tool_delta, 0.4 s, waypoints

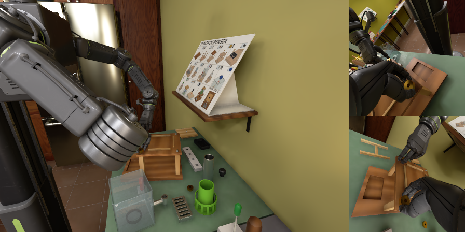R -156 393 635, -6 100 -8, 53 10 84, 19, tips 12 24 104, 20 55 105, 6 56 105, -9 35 47, -18 35 43. L -159 392 793, 3 100 9, 25 -9 96, 19, tips 13 -23 104, 20 -55 105, 5 -56 105, -9 -36 47, -18 -35 42. Base. Camera 549, -1 36 93, 100 2 0

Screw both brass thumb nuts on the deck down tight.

R499500499499503535485t502515495i499493498m499492497r500501499l500500500 L501499501501491607485t500483494i499509497m500508497r500500500l500500500 B500500500
